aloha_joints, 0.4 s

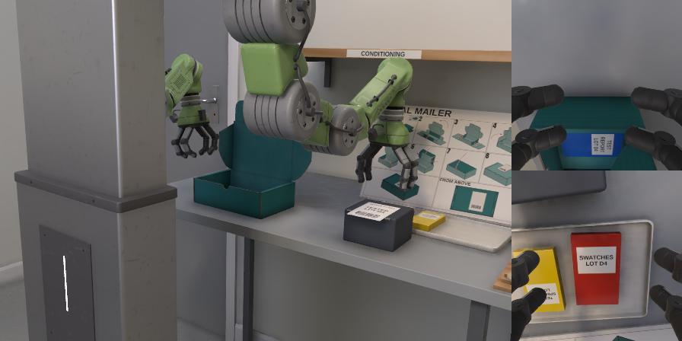R joints 0 16 45 54 116 153 30, 583 -198 908, 0 1 -100, 9 100 1, 95, tips 19 -56 146, 18 56 146, -18 56 146, -18 -55 146. L joints 25 -6 74 42 127 153 -87, 488 344 907, 0 -18 -98, 100 -3 0, 49, tips 18 33 131, 18 -33 131, -18 -32 131, -18 32 132. Torso joints 694. Base. Camera -608 -703 1211, 78 59 -22, 61 -79 2
[0.442, -0.111, 1.300, 0.736, 2.208, 2.664, -1.515, 0.39, 0.018, 0.033, 0.131, 0.018, -0.033, 0.131, -0.018, -0.032, 0.131, -0.018, 0.032, 0.132, 0.006, 0.271, 0.783, 0.948, 2.021, 2.675, 0.526, 0.76, 0.019, -0.056, 0.146, 0.018, 0.056, 0.146, -0.018, 0.056, 0.146, -0.018, -0.055, 0.146, 0.694, 0.000, 0.000, 0.000]

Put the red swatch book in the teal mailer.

[0.442, -0.108, 1.297, 0.735, 2.209, 2.663, -1.514, 0.39, 0.018, 0.033, 0.131, 0.018, -0.033, 0.131, -0.018, -0.032, 0.131, -0.018, 0.031, 0.132, 0.007, 0.495, 0.404, 0.952, 2.273, 2.347, 0.777, 0.69, 0.019, -0.052, 0.146, 0.018, 0.053, 0.146, -0.018, 0.055, 0.146, -0.018, -0.054, 0.146, 0.694, 0.000, 0.000, 0.000]
